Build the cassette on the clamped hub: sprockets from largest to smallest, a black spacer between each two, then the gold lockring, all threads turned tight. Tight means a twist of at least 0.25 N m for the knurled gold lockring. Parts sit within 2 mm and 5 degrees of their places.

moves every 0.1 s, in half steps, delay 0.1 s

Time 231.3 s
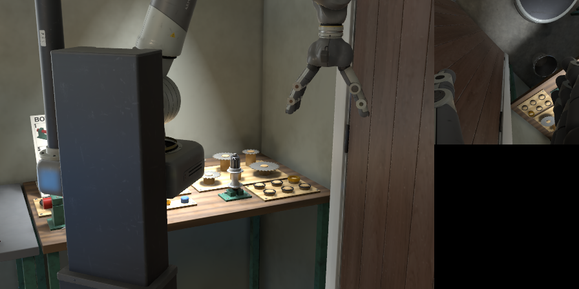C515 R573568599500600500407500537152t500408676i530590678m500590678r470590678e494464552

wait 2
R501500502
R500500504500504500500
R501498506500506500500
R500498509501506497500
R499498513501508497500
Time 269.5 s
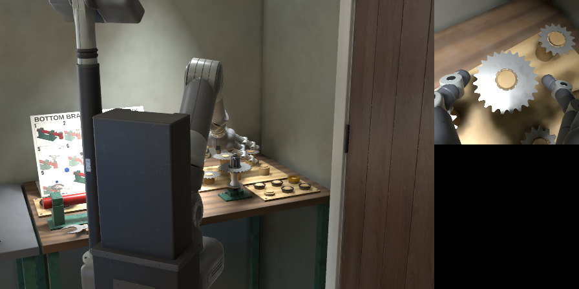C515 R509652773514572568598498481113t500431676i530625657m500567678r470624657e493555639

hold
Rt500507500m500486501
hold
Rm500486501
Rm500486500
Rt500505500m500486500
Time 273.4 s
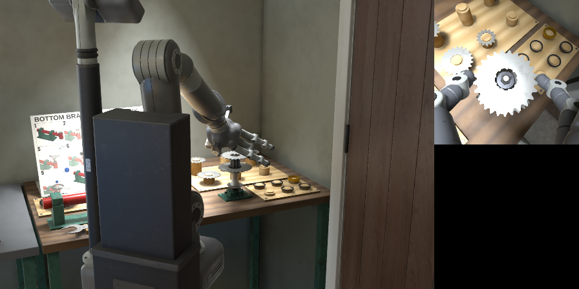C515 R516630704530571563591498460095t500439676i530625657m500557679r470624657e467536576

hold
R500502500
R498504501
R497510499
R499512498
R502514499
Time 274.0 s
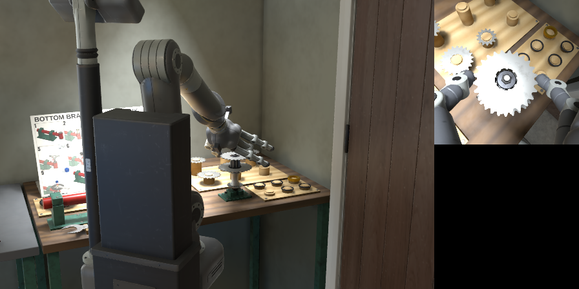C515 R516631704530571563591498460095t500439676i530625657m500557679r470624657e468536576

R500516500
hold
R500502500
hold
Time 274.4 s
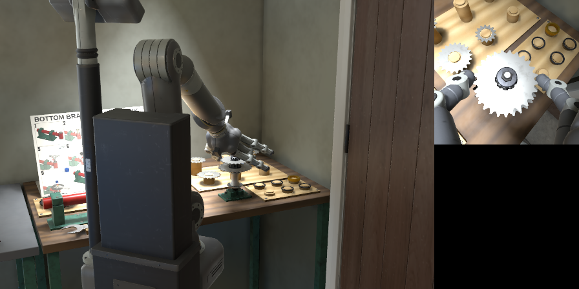C515 R516634703530572563591498460095t500439676i530625657m500557679r470624657e468536578

hold
hold
R500506500
R500514500
R500516500
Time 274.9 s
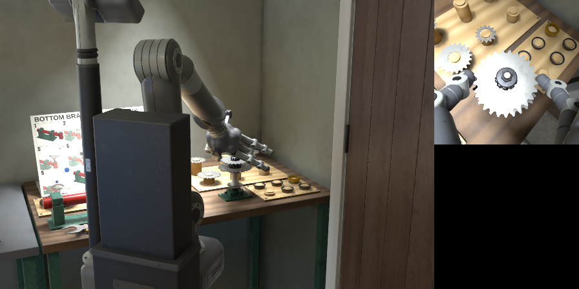C515 R516635704530571563591498460095t500439676i530625657m500557679r470624657e468536578

R499514498
R498508501
hold
R500500500
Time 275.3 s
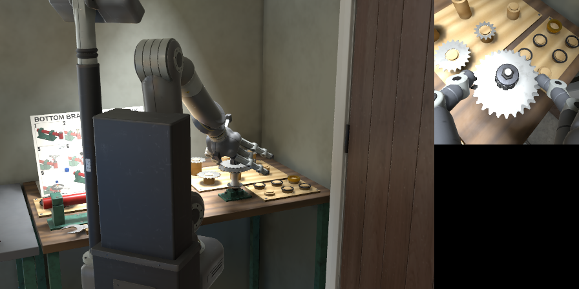C515 R516638704530571563591498460095t500439676i530625657m500558679r470624657e468536580

hold
Rt500499500m500488500
Rm500496500
Rm500501500
Rt500499500m500503500
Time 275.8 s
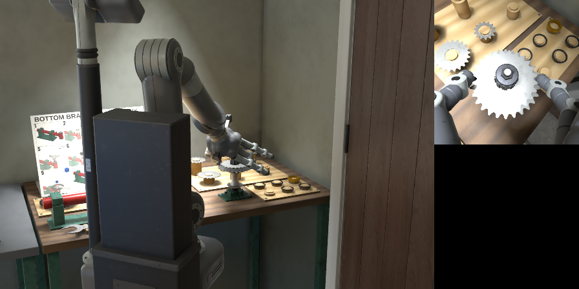C515 R516638704530571563591498460097t500437676i530625657m500558679r470624657e468536580

Rt500498500m500503500
Rt500496500m500504500
Rt500491500m500508500
Rm500508499
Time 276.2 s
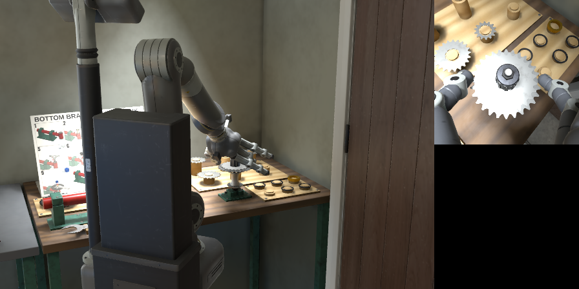C515 R516638704530571563591498460104t500435676i530625657m500562679r470624657e468536580

Rt500495500
hold
hold
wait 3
R500488500t500510500m500492500
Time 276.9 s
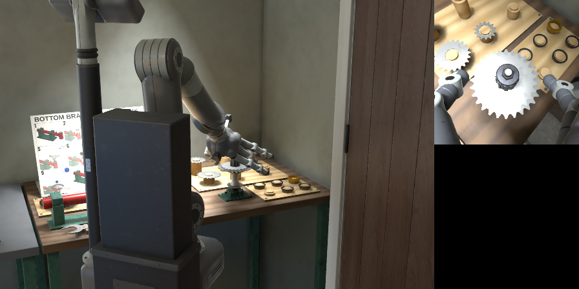C515 R516638704530571563591498460117t500429676i530625657m500569678r470624657e468536580

R502474499t500514500m500489500
R507462501497500499500t500512500m500488500
R517454503492500501500m500488500
R532450508487498506500t500503500m500488500
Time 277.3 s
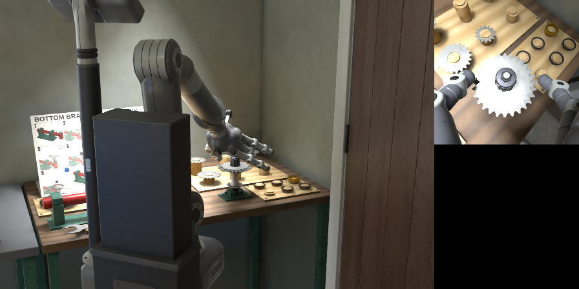C515 R516633704530572563591497460096t500440676i530625657m500559678r470624657e468536578

R546450510482498508500t500504500m500488496
R554454513478498510500t500507500m500488490
R556464512476498511500t500509500m500487483
R556490512478498510500t500510495m500491486
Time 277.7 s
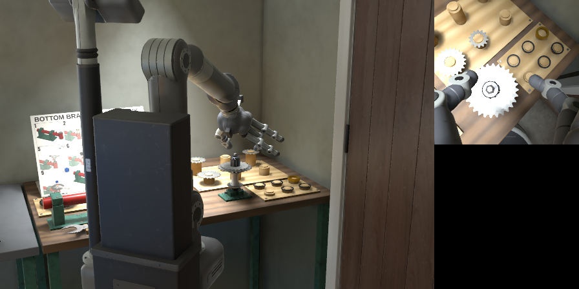C515 R525622705525581554592498461075t500444676i530625657m500543674r470624657e473536581

R556520512478498510500t500512490m500497493
R554540513477498508500t500512485m500499498
R551550512477498508500t500511490m500499499
R550552513478498510500t500505501i500497503m500494498r500497503
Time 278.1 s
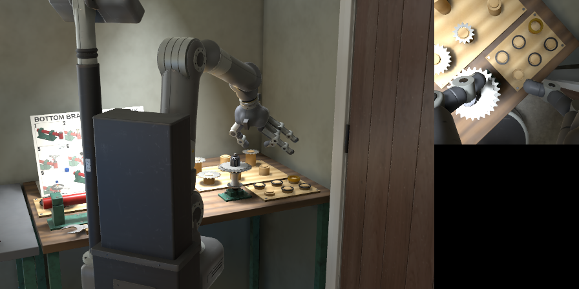C515 R537625708517590539593498463052t500459667i530625657m500534661r470624657e482537596

R551552512478498510500t500498500i500500501m500499500r500501500
R553552511477498508500t500500495m500501500
R551552512477498508500t500501495m500501500
R551554512477498508500t500501500i500498501m500496498r500498501
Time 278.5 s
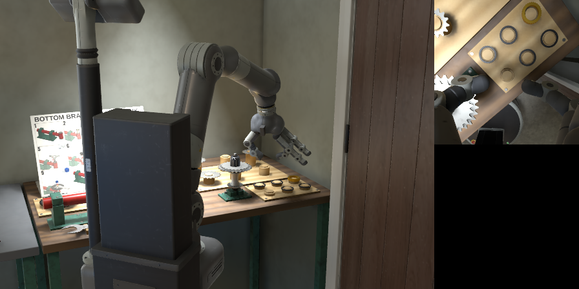C515 R548636710510597523594499465045t500463662i530624657m500532660r470624657e493542613

R551554512479498507500t500498502i500501499m500501501r500501499
R549550511480498509500t500500498i500503497m500502501r500503497
R543548509482498508500r500503497
R530546508488498503500r500504496
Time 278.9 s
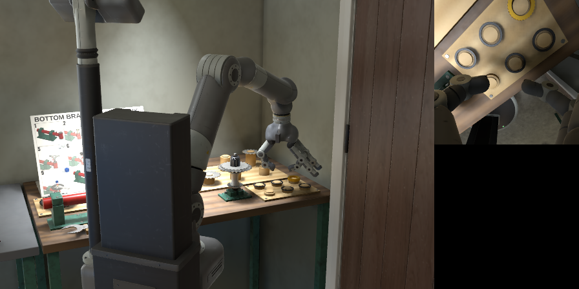C515 R559648712503600506594499467045t500463660i530622660m500532660r470621660e505552629

R515542504494500501500r500505496
R504530500r500505496
R502524499500500500500
hold
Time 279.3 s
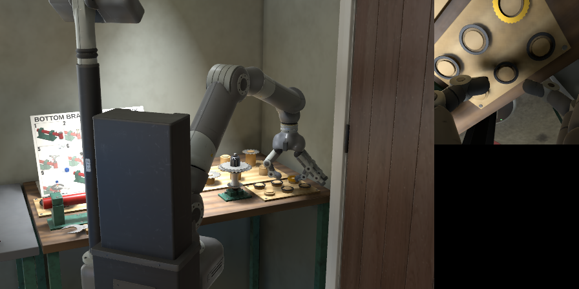C515 R564657713501600499594499467045t500464658i530622659m500533660r470624657e510559636

R498502501
hold
hold
R500500500
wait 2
R499512498
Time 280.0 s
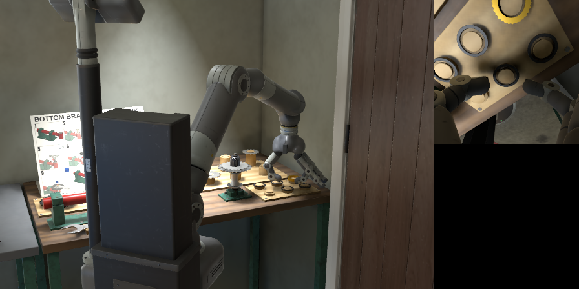C515 R564659713501600500595499467045t500464658i530622659m500533660r470623658e510559636

R498524496
R498528496
R501522497
R502512499
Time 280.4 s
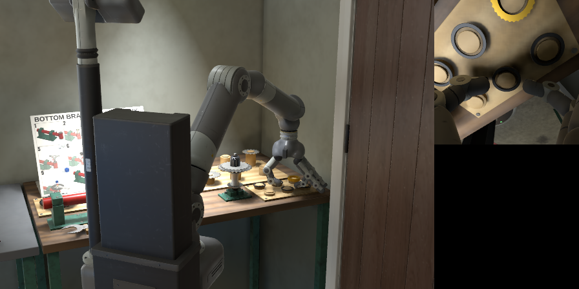C515 R563663713501600500595499468045t500464658i530622659m500533660r470623658e510560636

hold
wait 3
Rt500504500i500503497m500495500r500501499
hold
Rm500495500
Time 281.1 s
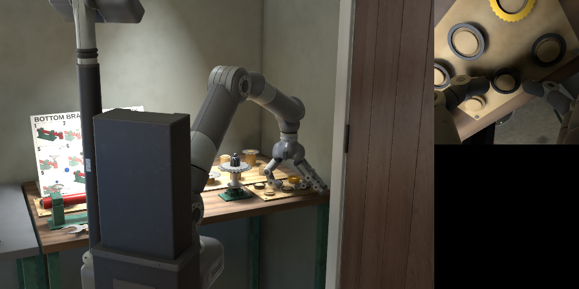C515 R564664712501600500595499467044t500465658i530622659m500532660r470623658e511560637

Ri500503497m500499500
Rt500504499i500501499m500496498r500500499
Rt500501500i500503497m500499500r500502498
Rt500503499i500502498m500495498r500501499
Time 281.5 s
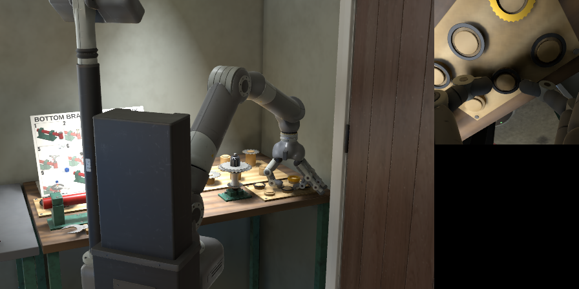C515 R564664712501600500595499467036t500468658i530621660m500528660r470622660e511560637

Rt500505498i500498501m500490497r500499501
Rt500507497i500494504m500488495r500494505
Ri500493505r500492506
Ri500496503r500492506
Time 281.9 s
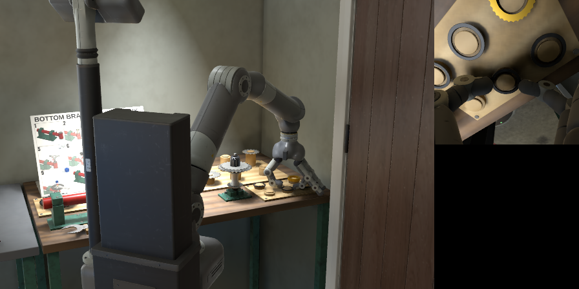C515 R564664712501600500595499467035t500469658i530614666m500527660r470618663e511560637

Rt500507498i500499501m500489496r500494504
Rr500494504
Rt500506498i500501499m500490497r500495503
Rt500505498m500491497r500495503
R500492500m500492497r500496502
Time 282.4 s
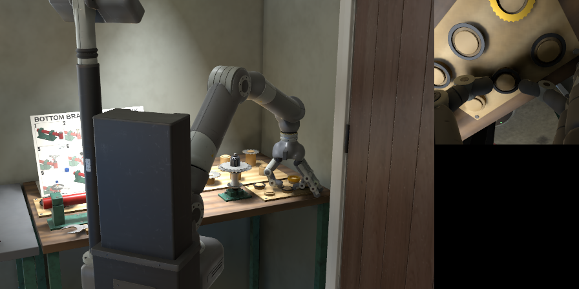C515 R564664712501600500595499467035t500469658i530608670m500527660r470608670e511560637

R500478500t500504498i500497502m500493497r500496502
R496464500i500496503m500494498r500496502
R486458498t500503499i500497502r500497502
R474450496i500502499
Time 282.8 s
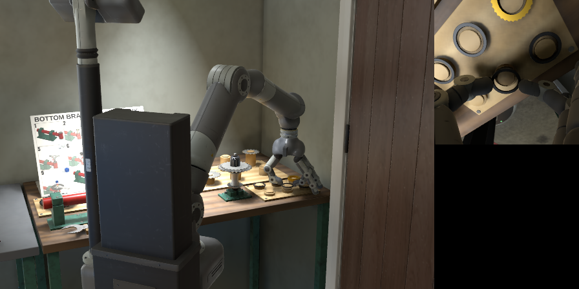C515 R563660712501600500595499467035t500469658i530606671m500527660r470602673e510559636

R458438495i500505497m500495498r500499500
R446430492i500507495r500502498
R440424489i500505496
R439422490
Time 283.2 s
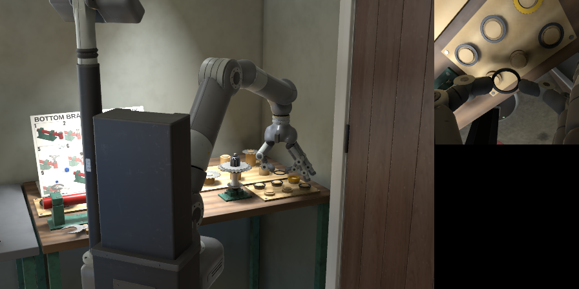C515 R555647711501600500595499467035t500469658i530609670m500527660r470600674e503553630

R439424490499500503500i500499501r500502499
R430434490i500496502r500502499
R418450489i500498501
R411464487t500502499i500501499
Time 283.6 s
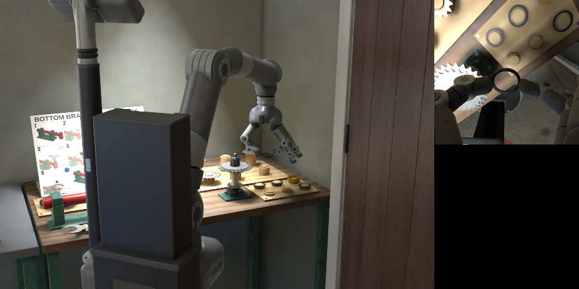C515 R540631709500600500594500467035t500469658i530609669m500527660r470604672e495546622

R413474487i500498501r500501499
R424486488
R441496491
R463508495
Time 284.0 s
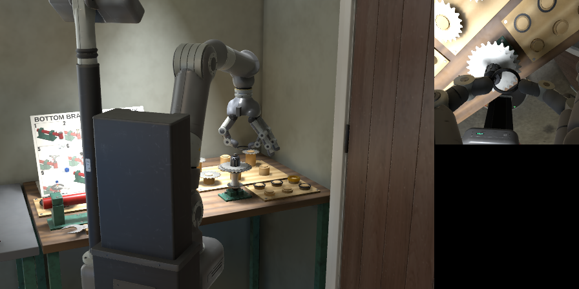C515 R522625706500600500594500467035t500469658i530607670m500527660r470605671e487542614

R483520497
R496526500
R500528500
R500522500
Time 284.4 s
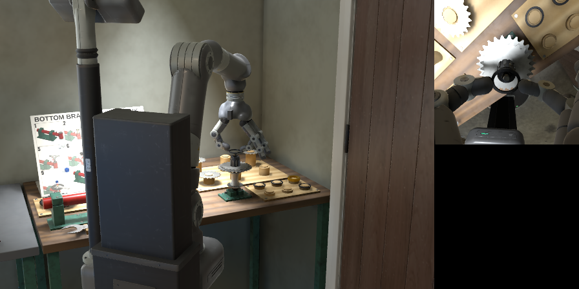C515 R517628705500600500595500467035t500469658i530606671m500527660r470605671e486541613

hold
hold
hold
hold
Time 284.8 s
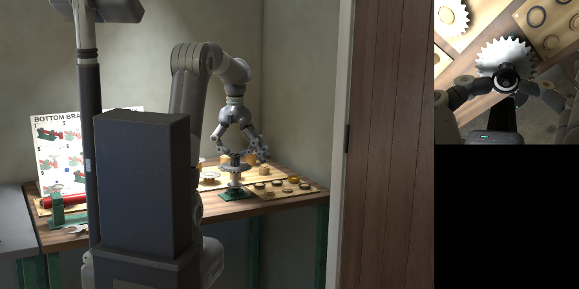C515 R517631705500600500595500467035t500469658i530606671m500527660r470605671e486541614

hold
R502504499
R504508498
R502514499
R500518500
R500522500
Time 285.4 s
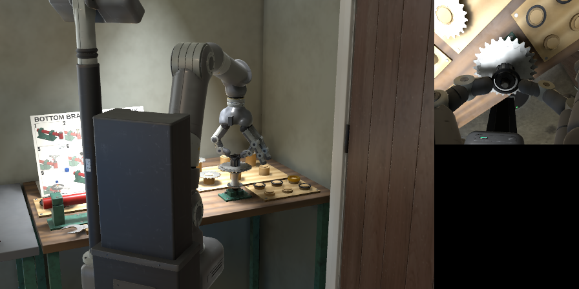C515 R517633705500600500595500467035t500469658i530606671m500527660r470605671e486541614

R500524500
R500526500
R500522500
R500512500
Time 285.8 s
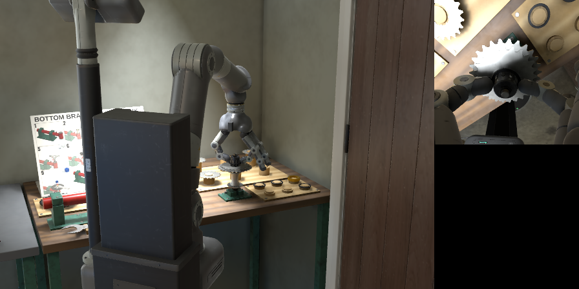C515 R517638705500600500595500467035t500468658i530606671m500527660r470605671e487542615

hold
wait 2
Rt500501499m500498499
Rt500499500m500499500
Rt500498500m500502500
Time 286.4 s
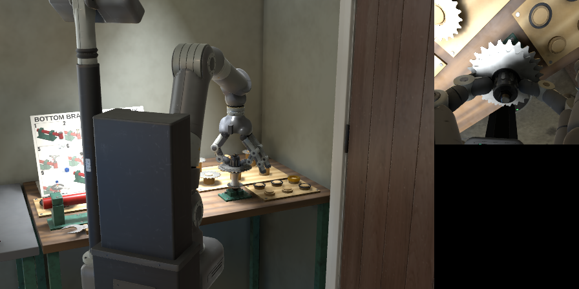C515 R517640705500600500595500467035t500468658i530606671m500527660r470605671e487542616

Rt500497500m500503500
Rt500496500i500505497m500506500r500506497
Rt500497500i500512492r500512493
Rt500499500i500514490r500513491
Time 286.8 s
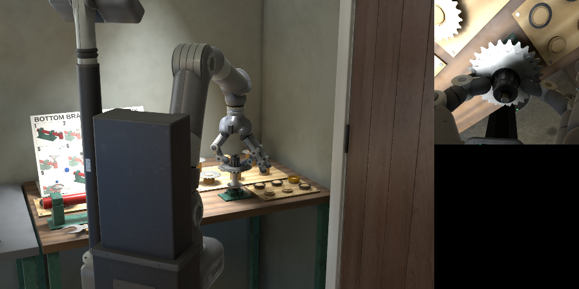C515 R517640705500600500595500467042t500465658i530609669m500531660r470609669e487542616

Ri500512491r500511491
Ri500508494r500508493
Ri500504496
Rr500503498
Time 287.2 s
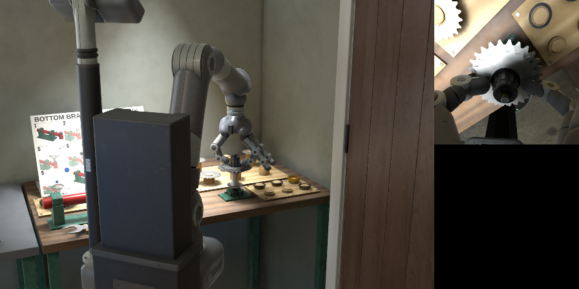C515 R517640705500600500595500467044t500465658i530623659m500533660r470622659e487542616

Ri500503497r500502499
hold
R500488500t500496506i500505496m500510511
R500468500t500487516i500505496m500512516
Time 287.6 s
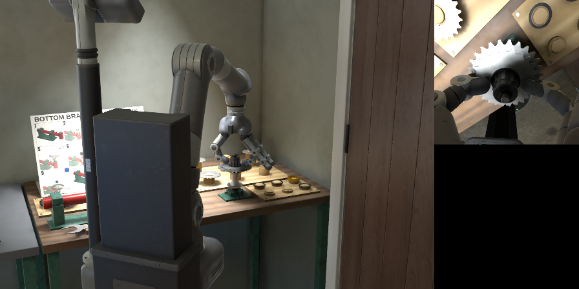C515 R517639705500600500595500467045t500465658i530621660m500533661r470624658e487542616

R493446510504494498500t500477516i500503497m500521514
R480430529509484496500t500477511m500519507
R464436542514476496500i500502498r500502498
R458458552517472494500
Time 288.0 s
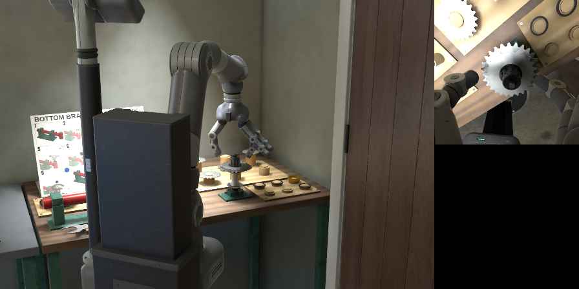C515 R514627709502600505597500475093t500441676i530622659m500557678r470623658e485541613

R457496555520470495500
R456540557519470498500
R457570556520470500500
R456580557522470499500e512508521
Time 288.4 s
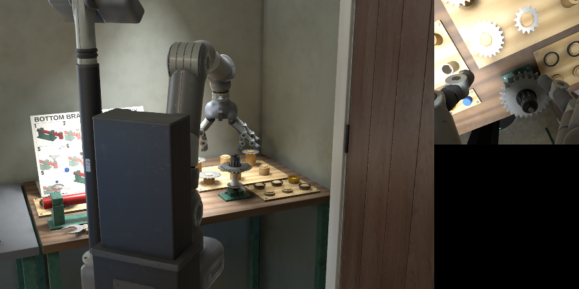C515 R504629722501598518600499498100t500437676i530623659m500560678r470623659e484541614

R458578552522470499500
R461574550521472502500
R472566539516480502500
R485552520509490500500
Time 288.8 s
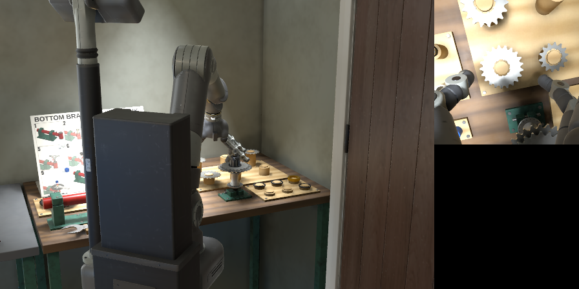C515 R495646734496595532598498519100t500437676i530623659m500560678r470623659e486544620

R495534504
R500516500
hold
hold
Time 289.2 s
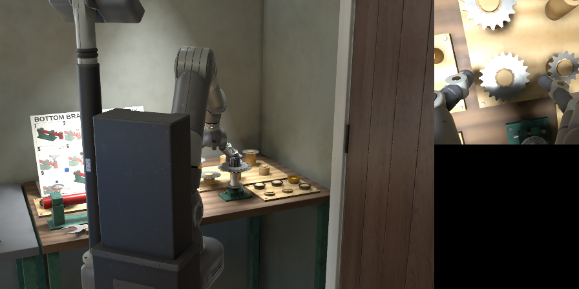C515 R494652736495594534598497522100t500437676i530623659m500560678r470623659e488545623

hold
hold
R499512498
R499524498501498502500
R497526499
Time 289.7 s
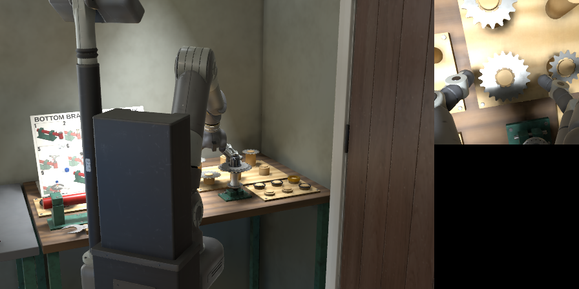C515 R494654735495594534598497522100t500437676i530623659m500560678r470623659e488545623

R500520500500500500500
R499512498
hold
R500500500
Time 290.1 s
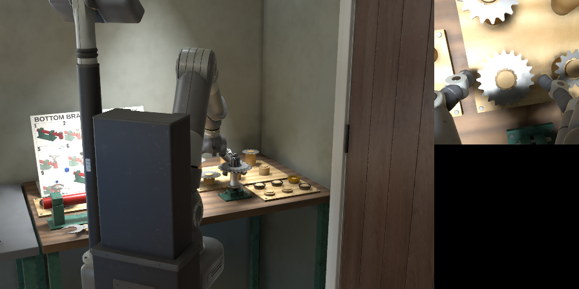C515 R494657735494594534597498522100t500437676i530623659m500560678r470623659e488546625

hold
hold
hold
Rt500506500m500488501
Rm500487500
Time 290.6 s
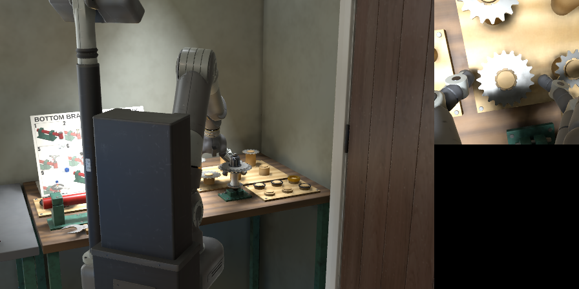C515 R494657735495594534597498522100t500437676i530623659m500560678r470623659e488546625

Rm500487500
Rm500488500
Rt500505500m500488499
Rt500508499m500488498
Rt500511499m500489499
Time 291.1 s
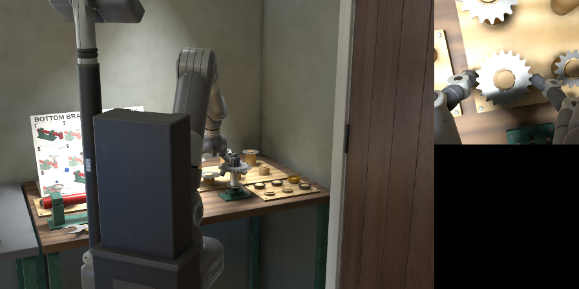C515 R494657735495594534597498522084t500441676i530623659m500548678r470623659e488546625

Rt500512499
Rt500513499m500488499
Rt500513500
hold
hold
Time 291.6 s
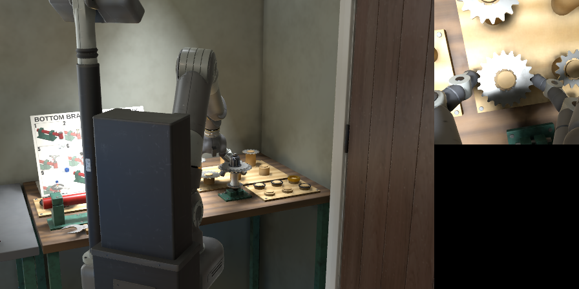C515 R494657735495594534597498522083t500444675i530623659m500551678r470623659e488546625

R500486500
R502472499
R501466497
R504466494500502500500
